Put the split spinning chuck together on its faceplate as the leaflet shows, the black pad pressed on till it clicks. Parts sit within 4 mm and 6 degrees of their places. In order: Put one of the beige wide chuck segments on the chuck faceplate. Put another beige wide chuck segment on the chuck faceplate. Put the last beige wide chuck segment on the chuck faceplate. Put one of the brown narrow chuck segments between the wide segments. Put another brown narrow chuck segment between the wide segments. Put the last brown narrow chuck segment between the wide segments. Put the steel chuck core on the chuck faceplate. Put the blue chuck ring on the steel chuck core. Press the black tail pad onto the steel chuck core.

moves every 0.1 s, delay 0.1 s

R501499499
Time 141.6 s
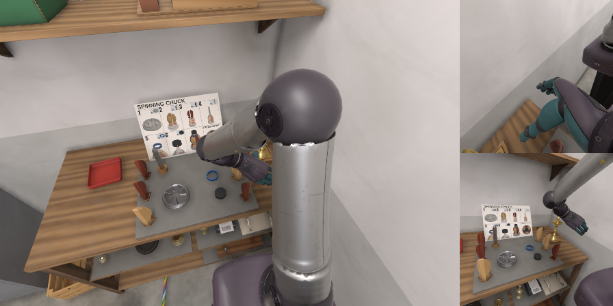C549 R535638356552561559568511428096t515488623i521606624m504606625r487607622l472604602e523540300

hold
Ri501500500r500489501l500498501
Ri502500500m501500500r500458494l502476507
Rm502500500r502437467l506446496
Rm502500500r503451448l507440468
Ri501500500l505464455
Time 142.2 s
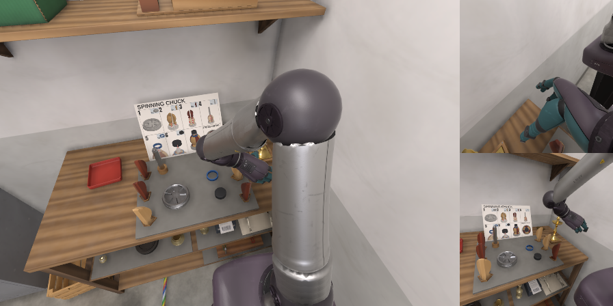C549 R535638356552561559568511428096t515488623i523605624m505606625r489548601l476560605e523540300

Rl501490466
Rl500501485
Rr500500498
R502497499r500501496l500501497
R502490499r500501496e500491500
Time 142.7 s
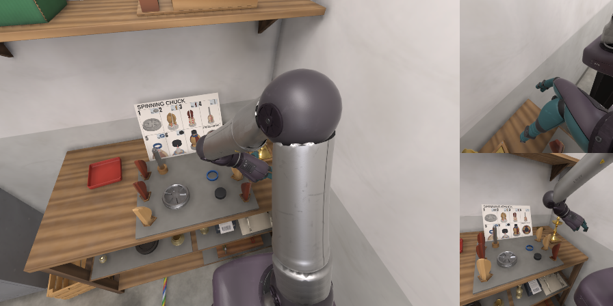C549 R535638356552561559568511428096t515488623i524605624m506606625r490539569l479539561e523540300

R502481499r500500498e500481499
R501471498r500500499e501473498
R501467498e501470497
R501467499e501470498
R501469499e501470499
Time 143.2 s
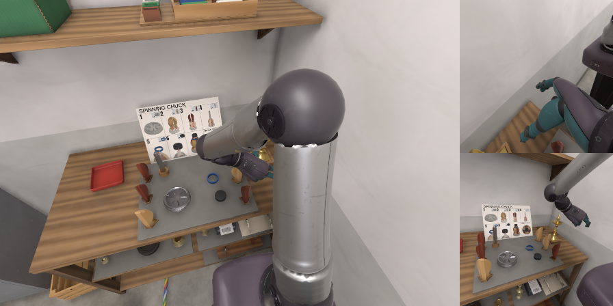C549 R535637356552561559568511428096t515488623i524605624m506606625r490540566l478539559e523540299

R501472499e500472502
R501479499e498475505
hold
hold
hold
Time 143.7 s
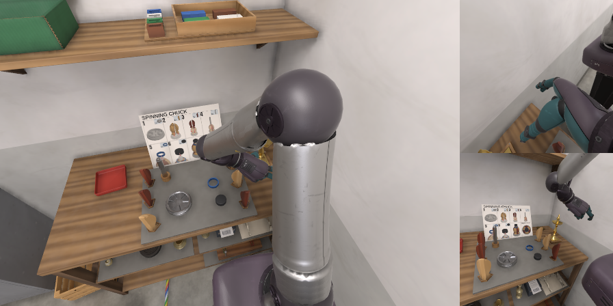C549 R535638356552561559568511428096t515488623i524605624m506606625r490540566l478539559e523540300

hold
hold
R501499500500499500500
R500503506499495501500
R497509516497490502500
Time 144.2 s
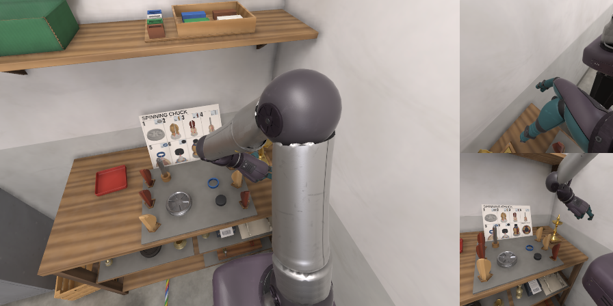C549 R535638356552561559569511428096t515488623i524605624m506606625r490540566l478539559e523540300

R494517527495482504500e505506514
R488525539492474505500e509509520
R481533548490465506500e513512526
R472540555487457507500e516515530
R462545557485449507500e520518533
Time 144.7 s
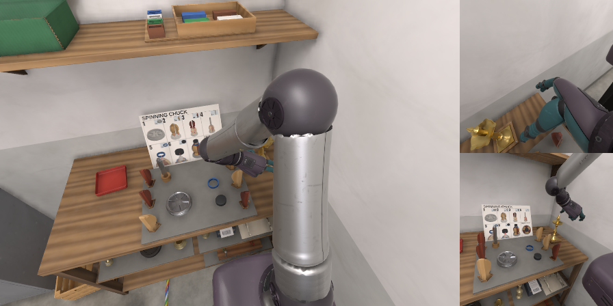C549 R530647370531569565586510450096t515488623i524605624m506606625r490540566l478539559e525542305

R452548556484443508500e526521535
R441549550485437508500e532524535
R433546542486432508500e538527535
R427540531489429507500e543530533
R425531520493427507500e547531530
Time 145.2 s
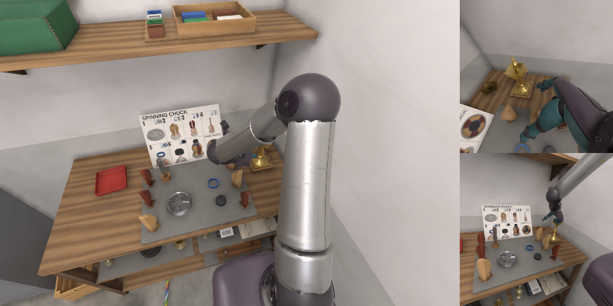C549 R507666389475582551596515521096t515488623i524605624m506606625r490540566l478539559e534551319

R427521508497427507500e551533526
R432511498502429507500e553533522
R441501491507433506500e553533517
R452493486511439506500e551533512
R463487483514445505500e549531508
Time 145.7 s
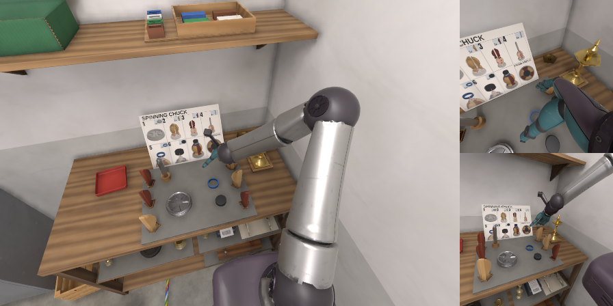C549 R479673390441580507540521589096t515488623i524605624m506606625r490540566l478539559e552563328

R473485483515452505500e545529504
R482484484515460504500e539526502
R489486487513469504500e532522501
R494489490510478503500e524517500
R497493493507486502500e516512500
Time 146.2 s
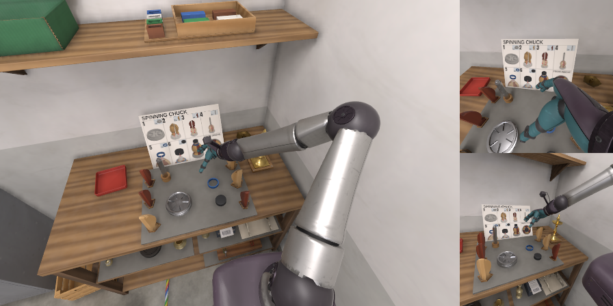C549 R470668384439578486484504599096t515488623i524605624m506606625r490540566l478539559e567572330

Re509508500
hold
hold
hold
hold
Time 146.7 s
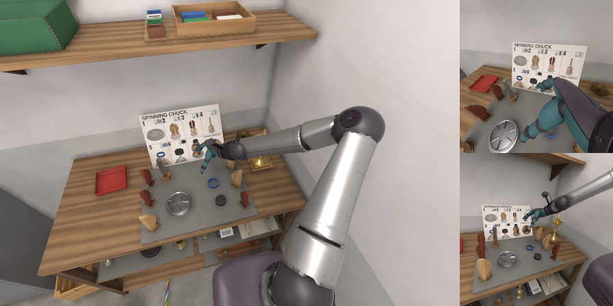C549 R469666383439578484475500597096t515488623i524605624m506606625r490540566l478539559e571575330

hold
hold
R501499498
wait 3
R500492498t500503501i500496501m500496500
R499487497t500512501i500485501m500488500
R494486491i500486501m500488500
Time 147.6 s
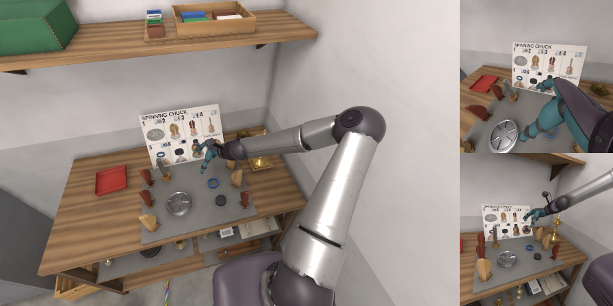C549 R469666382439578484475500597096t515490624i524602625m506604625r490540566l478539559e571575330

R486491484500501500500t500512500i500489500m500488500
R474502471t500506500i500496500m500495500e495509509
R464513460500503500500t500506500i500497500m500495500e495526519
R456523450500504500500t500505500i500499500m500498500e490541529
R451528445500505500500t500517499i500493500m500492499r500501498l501500498e481549534
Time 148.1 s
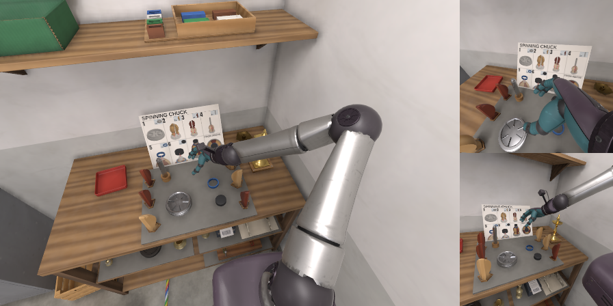C549 R461665374439578485477500597068t515505624i524588626m506589625r490540566l478539559e569574331

R448530442500505500500t500506500i500498500m500497500r500500499l501500500e469554537
R447531441500505500500t500496500i500501500m500499500r500500501
R447532440500506500500m500502500r500500501
R448532441500506500500
R451531444500505500500m500501500e431549521
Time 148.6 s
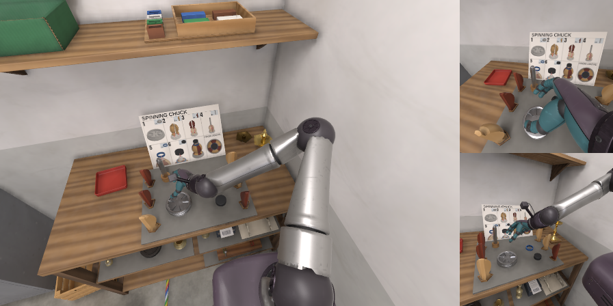C549 R441678353438578489484500599064t515508624i524586626m506586625r490540566l479539559e558593344

R455529449500504500500e433545514
R461527457501504500500e441541509
R468525465
R476522476
R484519485
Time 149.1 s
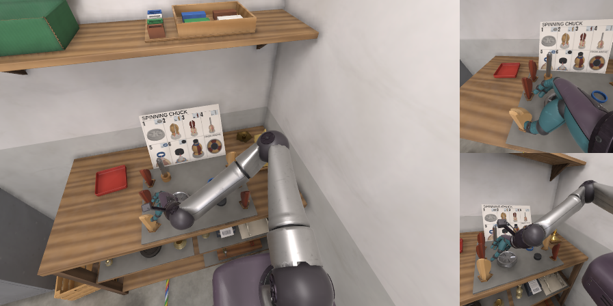C549 R425688336438578493489500599065t515507624i524587626m506587625r490540566l479539559e533610350

R491512493
hold
R499502498
hold
hold
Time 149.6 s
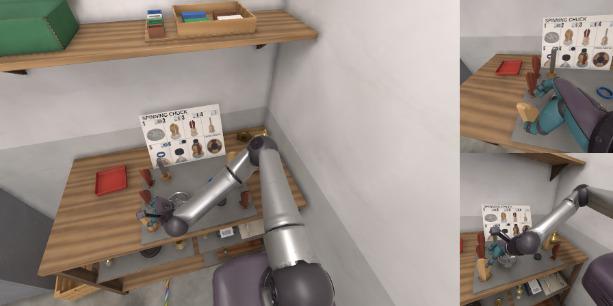C549 R422693333438578493489500599065t515507624i524587626m506587625r490540566l479539559e527615350

hold
R497506500t500505500i500496500m500495500
R493513500
R488522500t500505500i500496500m500495500
R486526499t500504500i500496500m500495500
R487525498500501501500t500504500i500496500m500495500
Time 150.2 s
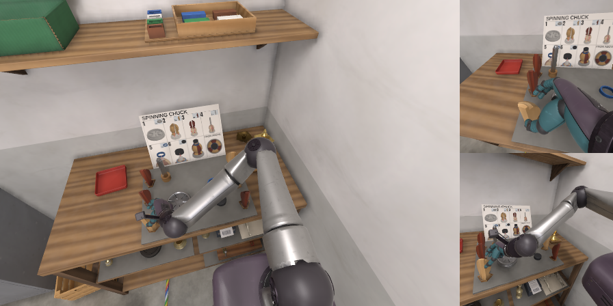C549 R420696333438578493489500599056t515511624i524583626m506582625r490540566l479539559e524618349

R490520498t500504500i500495500m500495500
R494513498t500504500i500495500m500495500
Rt500504500i500494500m500495500e497509499
R500502499500500500500t500504500i500494500m500495500
Rt500504500i500494500m500501500
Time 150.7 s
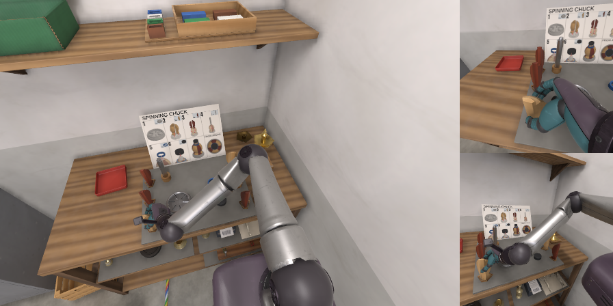C549 R416703333437577494490500600042t515517624i524575626m506574625r490540566l479539559e520624348

Rt500504500i500494500
Rt499500500i500498500m500499500
Rt500508499i499494499m500494499r500500499l500500499
Rt501517496i499491497m500490497r500500497l500500497
Rt502524494i499488497m500489497
